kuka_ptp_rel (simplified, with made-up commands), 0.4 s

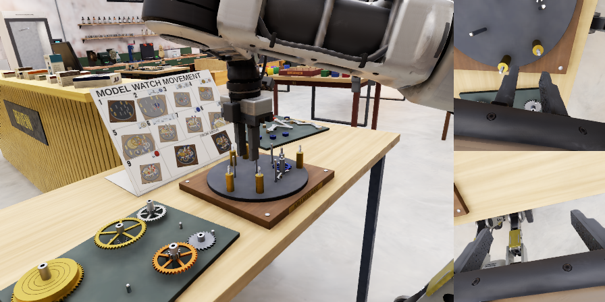R joints 122 69 -105 123 -72 96 -126, 345 -274 210, 0 0 -100, 0 -100 0, 110. L joints 113 41 -114 109 -76 76 -38, 419 164 132, 0 0 -100, -98 18 0, 30. Torso joints 425. Base. Camera 33 614 363, 66 -66 -36, -72 -68 -7

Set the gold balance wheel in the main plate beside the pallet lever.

L: PTP_REL {A1 2.45, A2 16.21, A3 -2.45, A4 3.06, A5 -3.17, A6 3.99, A7 -11.87}
